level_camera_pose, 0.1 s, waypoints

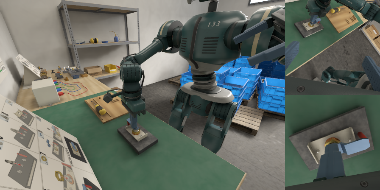R -45 318 414, -2 100 1, -49 -2 87, 0. L 269 38 355, -74 55 38, 22 -34 91, 110. Base. Camera 388, -1 42 91, 100 3 0
R489579353498600501451498587000 L567509339426555538522466591110 B500500500

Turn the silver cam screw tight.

R489579353498600501444498583015
